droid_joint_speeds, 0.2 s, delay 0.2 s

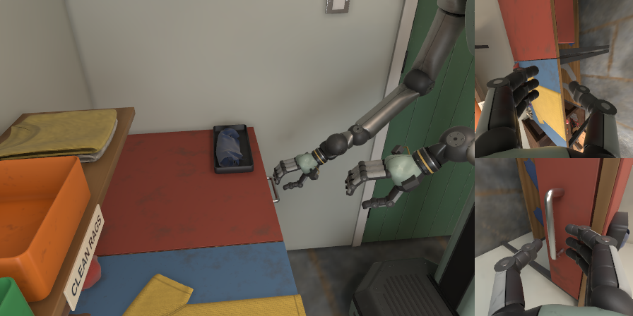R joints -1 15 -27 73 15 -19 23, 577 -217 743, 78 -1 -62, 62 0 78, 38, tips 0 -28 145, 23 27 147, 0 27 147, -23 27 147. L joints 22 59 -73 129 14 -55 55, 471 156 972, 72 -21 -67, -64 20 -74, 49, tips 0 34 145, 23 -33 147, 0 -33 147, -23 -33 147. Torso joints 884. Base. Camera 813 790 1511, -6 -84 -54, -100 9 -3

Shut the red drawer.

[-0.23, 0.10, 0.01, 0.40, 0.08, -0.15, -0.05, 0.64, 0.000, -0.006, -0.002, 0.000, 0.007, -0.001, 0.000, 0.008, 0.000, 0.000, 0.007, 0.000, 0.00, 0.00, 0.00, 0.00, 0.00, 0.00, 0.00, 0.61, 0.000, 0.000, 0.000, 0.000, 0.000, 0.000, 0.000, 0.000, 0.000, 0.000, 0.000, 0.000, 0.000, 0.000, 0.000, 0.00]
